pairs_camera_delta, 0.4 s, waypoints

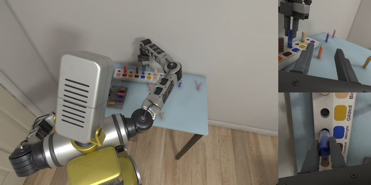R 32 -172 1204, -4 54 84, 12 84 -54, 18. L -116 -52 1046, 94 -26 21, 33 79 -51, 40. Base. Camera 999, 3 -55 -84

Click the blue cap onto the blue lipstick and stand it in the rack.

R: position x=+0 y=+7 z=+9 grip=-18 | base forward=+0 left=+0 turn_left=+0.0
